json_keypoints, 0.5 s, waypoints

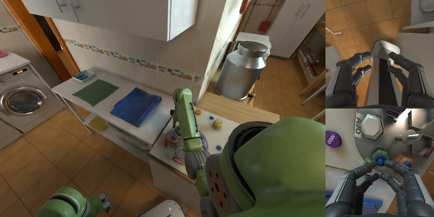R 466 -324 108, 1 0 -100, -77 63 0, 14, tips 18 -12 147, 18 18 146, -18 8 147, -18 -9 148. L 243 188 98, 0 0 -100, 36 -93 0, 40, tips 18 28 147, 18 -28 146, -18 -28 146, -18 28 147. Base. Camera 102 -36 761, 61 -30 -74, -45 -89 0
{"right": {"points": [464.8, -324.5, 227.7, 478.7, -334.9, 107.7, 452.4, -313.4, 107.6], "thumb": [18.4, -12.4, 146.6], "index": [18.4, 17.6, 146.0], "middle": [-18.4, 7.9, 147.3], "ring": [-18.4, -9.5, 147.7]}, "left": {"points": [242.7, 187.7, 218.4, 253.9, 159.7, 98.4, 232.3, 215.9, 98.4], "thumb": [18.4, 28.2, 146.9], "index": [18.4, -28.0, 146.5], "middle": [-18.4, -28.0, 146.5], "ring": [-18.4, 27.9, 146.6]}, "base": [0.0, 0.0, 0.000]}

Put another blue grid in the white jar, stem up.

{"right": {"points": [465.7, -350.5, 240.7, 490.9, -370.2, 120.8, 442.0, -330.1, 120.6], "thumb": [18.4, -27.4, 146.6], "index": [18.4, 31.0, 146.2], "middle": [-18.4, 27.3, 146.1], "ring": [-18.4, -27.8, 146.4]}, "left": {"points": [242.8, 187.6, 218.4, 254.0, 159.9, 98.4, 232.5, 215.6, 98.4], "index": [18.4, -27.6, 146.7], "middle": [-18.4, -27.6, 146.7], "ring": [-18.4, 28.2, 146.7]}, "base": [-0.1, -0.1, 0.000]}
